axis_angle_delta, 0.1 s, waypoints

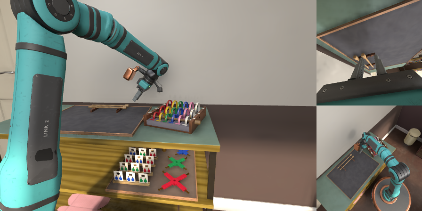R 627 -297 95, 22 57 -79, -93 37 1, 29. Camera -340 -292 314, 95 -13 -27, -14 -99 -3

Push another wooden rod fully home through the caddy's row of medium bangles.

position: 3.4 3.3 -1.1; rotation: 0.20 -0.16 0.97 2.4
